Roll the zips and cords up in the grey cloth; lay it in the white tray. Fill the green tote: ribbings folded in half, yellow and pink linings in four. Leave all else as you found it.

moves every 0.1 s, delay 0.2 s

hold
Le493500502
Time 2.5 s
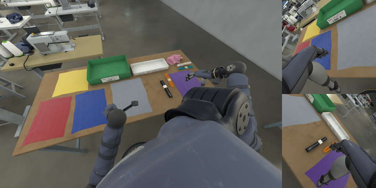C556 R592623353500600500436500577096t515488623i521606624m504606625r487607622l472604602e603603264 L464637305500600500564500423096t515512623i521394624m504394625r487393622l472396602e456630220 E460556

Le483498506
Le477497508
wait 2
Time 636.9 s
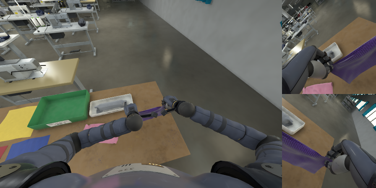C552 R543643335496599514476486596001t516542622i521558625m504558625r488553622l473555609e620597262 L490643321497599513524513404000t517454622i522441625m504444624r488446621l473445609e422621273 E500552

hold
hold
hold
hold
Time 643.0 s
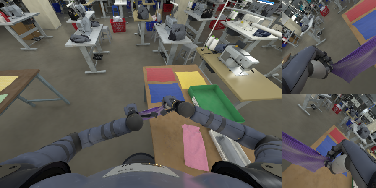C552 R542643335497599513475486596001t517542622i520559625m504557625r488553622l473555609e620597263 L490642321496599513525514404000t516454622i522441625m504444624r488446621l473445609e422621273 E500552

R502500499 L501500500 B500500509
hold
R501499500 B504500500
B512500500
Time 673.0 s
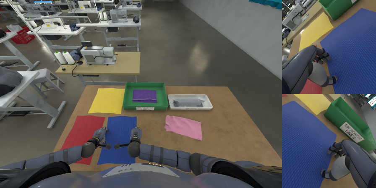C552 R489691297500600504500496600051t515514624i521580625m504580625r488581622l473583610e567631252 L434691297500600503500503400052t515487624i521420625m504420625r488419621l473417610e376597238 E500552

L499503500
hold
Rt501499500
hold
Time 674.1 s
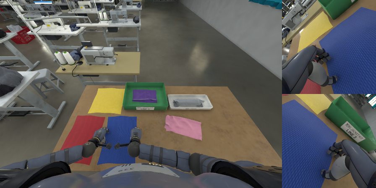C552 R488692297500600503500497600050t514515624i521579625m504580625r488577622l473579610e566631252 L434691297500600503500503400050t515486625i521421625m504420625r488423621l473421610e376598238 E500552

Rt501502500i500498500m500497500r500501500l500501500 Lt500498500i500502500m500503500r500500501l500500499
Rt501505500i500497500m500498500r500497500l500497500 Lt500495500i500503500m500502500r500505500l500505500
Rt501513498i500494499m500497499r500497500l500497500 Lt500498500i500501500r500499500l500499500
R501503501t501504500i500499500m500499500 Lt500495500i500502500m500501500r500504500l500504500
Rt501508500i500496500m500497500r500496500l500496500 Lt500497500m500502500r500499500l500499500
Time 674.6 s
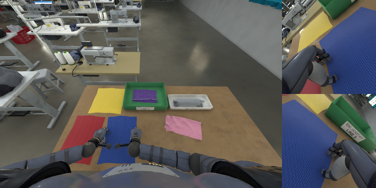C552 R488692297500600503500497600046t514516624i521577625m504577625r488576622l473577610e567631252 L434692297500600503500503400046t515484624i521424625m504423625r488425622l473424609e376598238 E500552

R501503501t500499501i500501501m500500501r500498500l500498500 Lt500495500i500503500r500505500l500504500
Rt501504500i500497500m500499500r500498500l500498500 Lt500498500i500501500r500499500l500498500
R501504501t501507499i500496499m500498499r500498500l500498500 Lt500494499i500503499m500501499r500504500l500504500
Rt501508499i500495499m500497499r500497500 Lt500496500i500501500m500503500r500499500l499500500
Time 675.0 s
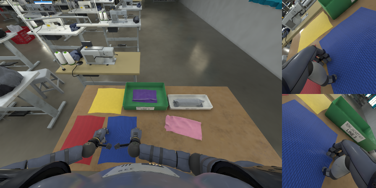C552 R488692297500600503500497600038t515522624i521574626m504576626r488571622l473573610e567631252 L434692297500600503500503400042t515482625i521426625m504425625r488428622l473425609e376598238 E500552

Rt501508499l500498500 Lt500495500i500502500m500501500r500504500l500505500
Ri500498500m500498500r500498500l500498500 L500502501t500498500i500500501m500502500r500499500l500499500
R501504501t500502500r500498500l500498500 Lt501494499i500502500r500504500l500504500
Rt500502500i500499500m500498500l500498500 Lt500497500m500503500r500499500l500499500
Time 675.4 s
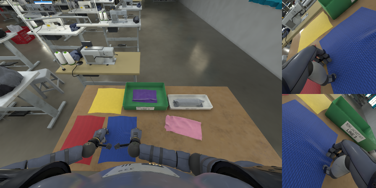C552 R488692297500600503500497600027t515529623i521569625m504573625r488569622l473571610e567631252 L434692297500600503500503400037t515480624i521428625m504427625r488430622l473428609e376598238 E500552

Rt500502500i500498500r500498500 Lt501495499i500503499m500501500r500504500l500504500
Rt501504500i500497500m500498500l500498500 Lt500498500i500503500m500502500r500501500l500501500
Rt501510498i500494499m500496500 Lt501496500r500504500l500504500
Rt501510498r500499500l499498500 Lt501489498i500505499m500503499
R501504501t501507499m500497500r500498500l499498500 Lt502481496i500509498m500505499r500503500l500503500
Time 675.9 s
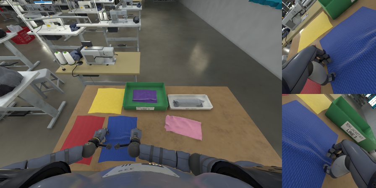C552 R488692297500600503500497600020t515532623i521565624m504570625r488566622l473568610e567631252 L434692297500600503500503400031t515476624i521431625m504430625r488432622l473430609e377598238 E500552

R501504501t500500501i500499500m500498500r500497500l500497500 Lm500505499r500503500l500502500
Rt500496502i500501501r500497500l500497500 L500501500t501492498r500503500l500503500
Rt499494502r500497500l500497500 L500501500t500501501m500502500r500504500l500504500
Rm500500501 L500502500t498516504i500492502m500497502r500495500l500496500
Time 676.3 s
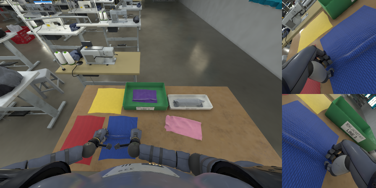C552 R488692297500600504500496600011t516539622i521562624m504567624r488564622l472566610e567631252 L434692297500600503500503400008t516460620i521439624m504434624r488435622l473433609e377598238 E500552

Rt499493502i500501501 Lt499513504i500493502m500498502r500496500l500496500
Rt499492502i500502501m500500501r500501500l500501500 L500502500t499511503i500492502m500497502
Rt499491503m500498501r500503500l500503500 Lt500505502i500499501m500501501r500502500l500501500
Rt500497501i500501500m500500501r500499500l500499500 Lt500499500i500501500m500501500r500506500l500506500
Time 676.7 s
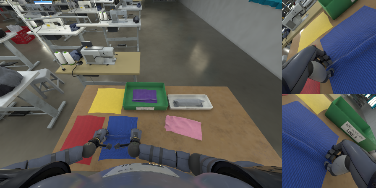C552 R488692298500600504500496600012t516538622i521562625m504566625r488562622l472564610e566631252 L434692297500600504500504400018t515467623i521434625m504434625r488433622l473431609e377598238 E500552

Rt500501501i500499500m500499500 Lt500495499i500505499m500502499
Rt500500501r500497500 Lt501492498i500506498m500503499r500505500l500505500
Rt500501501i500498500l500498500 L499503499t501492498
R502504500t501504499i500496499m500498500r500498500 Lt501488496i500507498m500503499
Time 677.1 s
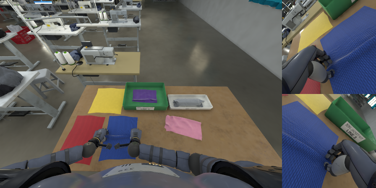C552 R488692298500600504500496600012t515537623i521563625m504565625r488561622l472563610e566631252 L434692297500600504500504400015t515466623i521436625m504435625r488438622l473436609e377598238 E500552

Rt501504499i500496499l500498500 Lm500503500
Rt500502499 Lm500502500l500501500
Rt500499500i500499500r500499500 Lt500498499i500502500r500501500
Rt500497501i500501500 Lt500499500i500501500l500502500
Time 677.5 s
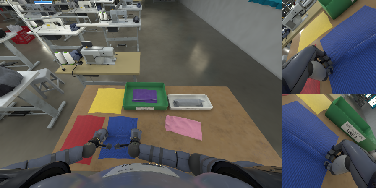C552 R488692297500600504500496600006t516540622i521559624m504564625r488559622l472561610e567631252 L434692297500600504500504400001t516456620i521442623m504439624r488440622l473438610e377598238 E500552

Rt500496502i500501501 Lt500501501r500502500
Ri500502501 Lt500503502i500500501
Rt500495502m500501501l500499500 Lt500504502i500499501m500499501
Ri500501500r500499500 Lt499504502i500498501l500501500
Lt499504501r500501500
Rl500499500 Lt499505501l500502500
L500502500i500498501
R501503499t500497501i500499500m500499500 Lt500503501i500499501m500500501
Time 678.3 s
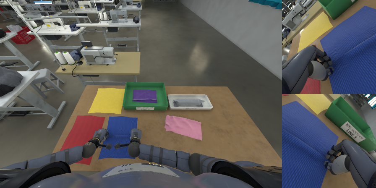C552 R488692297500600504500496600007t516540623i521560625m504563625r488558622l473559610e566631252 L434692297500600504500504400006t515461622i521441624m504439624r488443622l473441610e377598238 E500552

R501502499t500501500i500498500 L500501500t500499500i500500501
R501500499t500503499i500496499m500498499 L500500500t501496499i500502499m500501500
Rt501509497i500493498m500496499 L500500500t501489496i500505498m500503499r500501500
R501500500t501511496i500493498m500496499r500499500l500499500 Lt501489497i500505498
Rt501511496i500493498 Lt501491497m500503499
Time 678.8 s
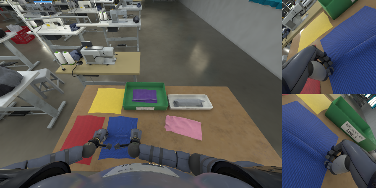C552 R488692297500600504500496600004t516541622i521559625m504561624r488558622l473559610e567631252 L434692297500600503500503400001t516458622i521443624m504441624r488443622l473442609e377598237 E500552

Rt501512495i499492497m500497499r500498500 L500499500t501490496i500506498
Ri499491497l500499500 Lt501489496i499508498m500503500r500501500l499501500
hold
hold
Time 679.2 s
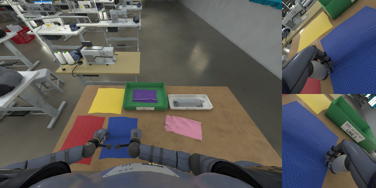C552 R488692297500600504500496600000t515545621i521558625m504558623r488556622l473558610e567631252 L434692297500600503500503400000t516456622i521442625m504444624r488444622l473442609e377598238 E500552

Rt502511496 Lt501488495i500509497m500502499r500502500l500502500
Rl500499500 Li500510497m500503499r500502500
Rm500498500r500499500 Ll500502500
Ri499490497
Lt501487495r500501500l500501500
Rt502512495m500498499r500499500l500499500
R500500500m500498499
Ri500490496 Li499511496m500503499r500501500l500501500
Lt501487494
hold
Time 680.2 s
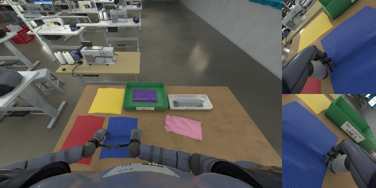C552 R488692297500600504500496600000t515545622i521558625m504557624r488554622l473556610e567631252 L434692297500600503500503400000t516456622i520443625m504446624r488448622l472446610e377598238 E500552

hold
R500497500 L500497500
R500493500 L500493500
R500488501501500500500 L500487500501500500500
R501483501 L499483500
R501479500501500500500 L500480501501500500500
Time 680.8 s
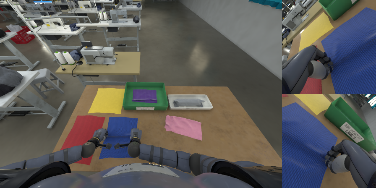C552 R488689297500600504500496600000t515545622i521558625m504557624r488554622l473556610e567631252 L434689297500600504500504400000t516456622i520443625m504446624r488448622l472446610e376596237 E500552

R500478501501500500500 L500478501501500500500
R500478502501500500500e502498505 L500478502502500500500
R500478503502500500500 L500478503
R501478504 L501478504501500500500
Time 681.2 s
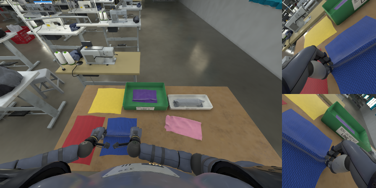C552 R488680298500600506500494600000t515545622i521558625m504557624r488554622l473556610e568631253 L434680298500600506500506400000t516456622i520443625m504446624r488448622l472446610e372591238 E500552

R501479505501500500500 L501478505501500500500
R501480506501500500500 L500480505
R500483505 L500483506501500500500
R500487504501500500500 L500487505
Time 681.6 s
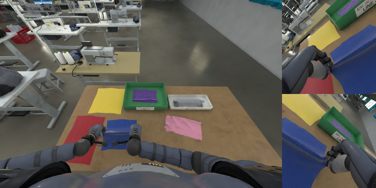C552 R489671300500600508500492600000t515545622i521558625m504557624r488554622l473556610e568630254 L434671299500600507500507400000t516456622i520443625m504446624r488448622l472446610e370587238 E500552

R500491504 L500491503501500500500
R500494503 L500495502
hold
hold
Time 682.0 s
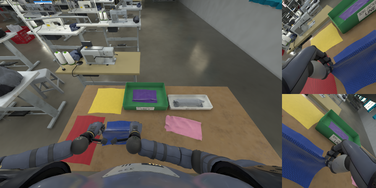C552 R489666301500600508500492600000t515545622i521558625m504557624r488554622l473556610e568630255 L434666301500600509500509400000t516456622i520443625m504446624r488448622l472446610e369585239 E500552

hold
R500496501501500500500 L500496501
R500492504e500498506 L500491503501500500500
R501486506501500500500e500498509 L501486506502500500500
R502482508502500500500 L501482509502500500500
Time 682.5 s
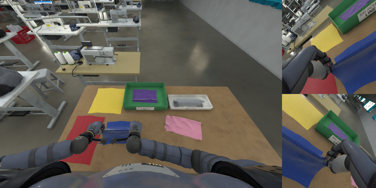C552 R489664303500600509500491600000t515545622i521558625m504557624r488554622l473556610e568630256 L435664302500600510500510400000t516456622i520443625m504446624r488448622l472446610e369584239 E500552

R502478511503500500500 L502477511502500500500
R503474513503500500500 L503474513503500500500
R505472516503500500500 L505472516504500500500
R507470518504500500500 L507471519504500501500e500498511
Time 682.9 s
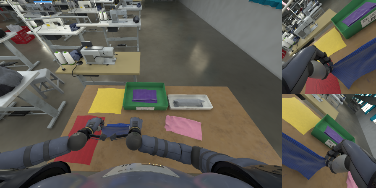C552 R490655307500599513500487599000t515545622i521558625m504557624r488554622l473556610e568629260 L435655306500599513500513401000t516456622i520443625m504446624r488448622l472446610e368581241 E500552

R510472520504500500500 L510472520503500501500
R514474522503500500500e508492517 L514473521503500500500
R517476521503500500500e512492517 L517475521503500500500
R520477521503500500500 L519477521503500500500
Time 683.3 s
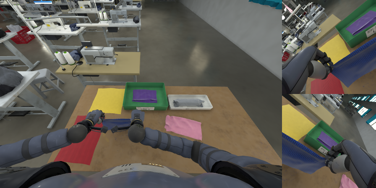C552 R494644315500598518500482598000t515545622i521558625m504557624r488554622l473556610e569627266 L440643315500598518500518402000t516456622i520443625m504446624r488448622l472446610e369582246 E500552

R521479521503500500500 L521479522503500500500
R522481522503500500500 L523481522503500500500
R523483523503500500500 L524484523503500500500
R525486523503500500500 L524486524504500500500
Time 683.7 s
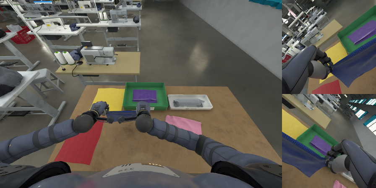C552 R502634325500598522500478598000t515545622i521558625m504557624r488554622l473556610e576623271 L448634324500598522500522402000t516456622i520443625m504446624r488448622l472446610e375592254 E500552

R525489524504500500500 L524489525504500500500
R525491524504500500500e523488506 L525491524503500500500
R526493524503500500500e524487505 L526493524503500500500
R528494523503500500500e524487501 L527494524503500500500
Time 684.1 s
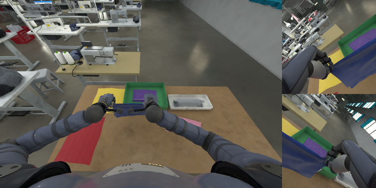C552 R513629335500596527500473596000t515545622i521558625m504557624r488554622l473556610e585619274 L459629335500596526500526404000t516456622i520443625m504446624r488448622l472446610e385601265 E500552

R529495522503500500500e524488498 L528495523503500500500
R529495522503501500500e523488498 L528495522503500500500
R528496523503501500500 L528496523504500500500
R527496524503500500500 L527496524504500500500e527505522
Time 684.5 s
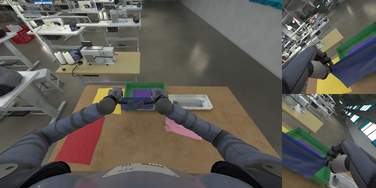C552 R525627345500595531500469595000t515545622i521558625m504557624r488554622l473556610e595614274 L471627345500595530500530405000t516456622i520443625m504446624r488448622l472446610e398607275 E500552

R525497526503500500500 L524497526503500500500e525502522
R522498528504500500500 L521497529503500499500e523500519
R515499531504500500500 L515498532504500499500e519498516
R509498533504500500500 L509499533504500500500
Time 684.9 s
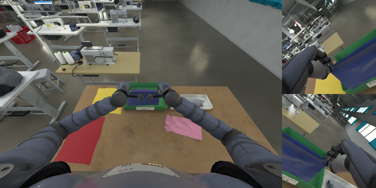C552 R535626356500594535500465594000t515545622i521558625m504557624r488554622l473556610e602609273 L481625357500594535500535406000t516456622i520443625m504446624r488448622l472446610e409608284 E500552

R503500535504500500500 L503501535504500500500
R500502536504500500500 L500502536504500500500
R499503536503500500500 L499503536504500500500
R499504535503500500500 L499503536504500500500
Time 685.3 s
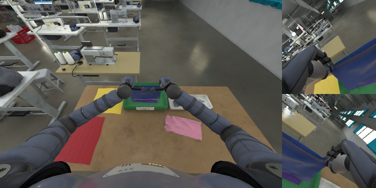C552 R538626371500592540500460592000t515545622i521558625m504557624r488554622l473556610e600607278 L484626372500592540500540408000t516456622i520443625m504446624r488448622l472446610e415607289 E500552

R500505535504500500500e488496516 L499504536504500499500e509493512
R500505536504500500500 L499505536503500499500
R500505536503500500500 L499506535503500500500
R500507535503500500500 L499507535503500500500
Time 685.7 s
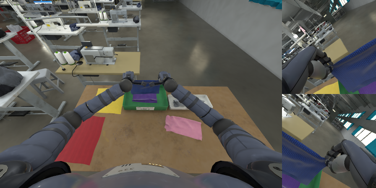C552 R538627387500590544500456590000t515545622i521558625m504557624r488554622l473556610e594606285 L484627387500590544500544410000t516456622i520443625m504446624r488448622l472446610e420604295 E500552

R499509534504500500500 L499509535503500500500
R499511534 L499511534504500500500
R500513532503500500500 L499514532
R500515529503500500500 L499515530503500500500e520492511
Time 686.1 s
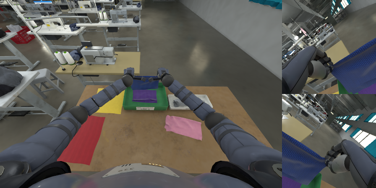C552 R538631402500588547500453588000t515545622i521558625m504557624r488554622l473556610e586605292 L484631403500588548500548412000t516456622i520443625m504446624r488448622l472446610e427602299 E500552

R500516525 L499515525e520492510
R500515521502500500500 L499515521502500500500e520493508
R499512516 L499513517
R500511513 L500511513502500500500
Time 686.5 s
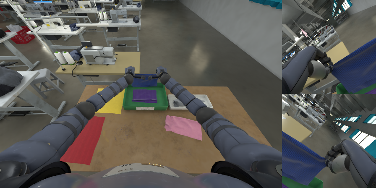C552 R538638413500587550499450587000t515545622i521558625m504557624r488554622l473556610e577603297 L484638414500587550500550413000t516456622i520443625m504446624r488448622l472446610e436599303 E500552

R500508510501500500500 L500508509
R500505507 L499505507
R500502503 L500502504
hold
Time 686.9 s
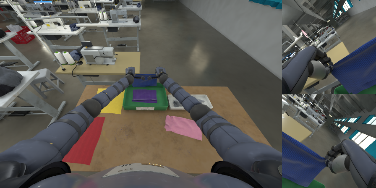C552 R538642418500586551499449586000t515545622i521558625m504557624r488554622l473556610e571601300 L484642419500586552500552414000t516456622i520443625m504446624r488448622l472446610e442597305 E500552

R500500499
hold
hold
hold
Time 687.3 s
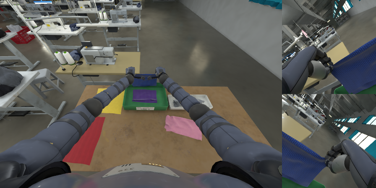C552 R538642418500586551499449586000t515545622i521558625m504557624r488554622l473556610e571601300 L484642419500586552500552414000t516456622i520443625m504446624r488448622l472446610e443597305 E500552

hold
hold
hold
hold
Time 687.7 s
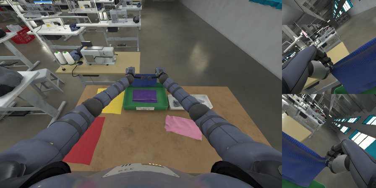C552 R538642418500586551499449586000t515545622i521558625m504557624r488554622l473556610e571601300 L484642419500586552500552414000t516456622i520443625m504446624r488448622l472446610e443597305 E500552

hold
hold
hold
hold
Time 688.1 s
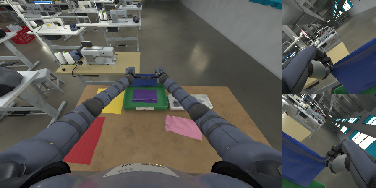C552 R538642418500586551499449586000t515545622i521558625m504557624r488554622l473556610e571601300 L484642419500586552500552414000t516456622i520443625m504446624r488448622l472446610e443597305 E500552

hold
hold
hold
hold
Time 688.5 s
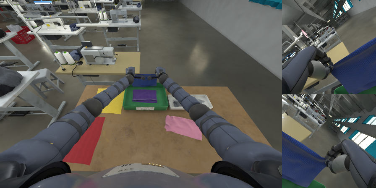C552 R538642418500586551499449586000t515545622i521558625m504557624r488554622l473556610e571601300 L484642419500586552500552414000t516456622i520443625m504446624r488448622l472446610e443597305 E500552

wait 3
R500504500 L500504499
R500509499 L500509499
R500515496 L500515497
R500518494 L500518494
R500519492 L499519491
R500517489 L499518489499500500500
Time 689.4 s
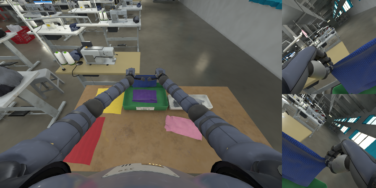C552 R538646417500586551499449586000t515545622i521558625m504557624r488554622l473556610e569604299 L484646418500586552500552414000t516456622i520443625m504446624r488448622l472446610e445599304 E500552

R500515487499500500500e505508492 L499516487498500500500
R500514485498501500500e508506492 L500514485498500500500
R500514485497500500500e507507492 L500514485498500500500
R501514485497500500500e507508491 L500514485497500500500
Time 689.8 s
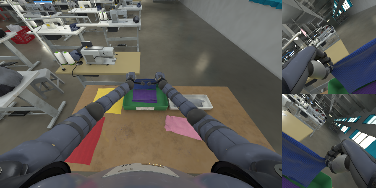C552 R538654412500587550500450587000t515545622i521558625m504557624r488554622l473556610e570607295 L484655412500587550500550413000t516456622i520443625m504446624r488448622l472446610e443603301 E500552

R501514485497500500500 L500514485497500500500
R500514485497500500500 L500514485497500500500
R500515485497500500500 L500514485497500500500
R500514486496500500500 L500514486496500500500
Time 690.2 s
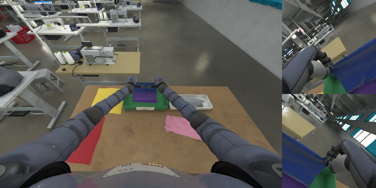C552 R538661405500589546500454589000t515545622i521558625m504557624r488554622l473556610e573610291 L484661406500589546500546411000t516456622i520443625m504446624r488448622l472446610e440607297 E500552

R500514486496500500500 L500514486496500500500
R500514486496500500500 L500515486496500500500
R500515485496500500500 L500515486496500500500e495504495
R500514486496500500500 L500514486496500500500e495503496
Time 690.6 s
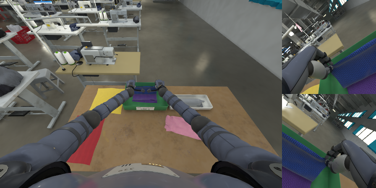C552 R538666400500591542500458591000t515545622i521558625m504557624r488554622l473556610e575613288 L484666400500591542500542409000t516456622i520443625m504446624r488448622l472446610e439610294 E500552

R501514486495500500500 L500514485495500500500
R501515485495500500500 L500514485495500500500
R500514485496500500500 L500514486496500500500
R500514485496500500500 L500514485496500500500
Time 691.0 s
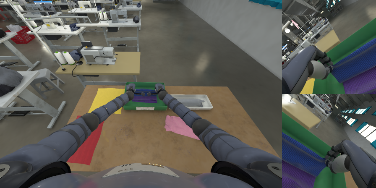C552 R538672393500593536500464593000t515545622i521558625m504557624r488554622l473556610e576614285 L484672394500593536500536407000t516456622i520443625m504446624r488448622l472446610e437611292 E500552

R500514485495500500500 L500514485495500500500
R500513485495500500500 L500513485495500500500
R500513485496500500500 L500513485495500500500
R500514485496500500500 L500514485496500500500
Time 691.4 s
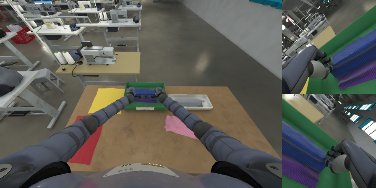C552 R538679387500596530500470596000t515545622i521558625m504557624r488554622l473556610e577616282 L484679388500596530500530404000t516456622i520443625m504446624r488448622l472446610e436614290 E500552

R500512486495500500500 L500512486496500500500
R500510488496500500500 L500510487496500500500
R500508490497500500500 L500508490497500500500
R500507493498500500500 L500507493498500500500
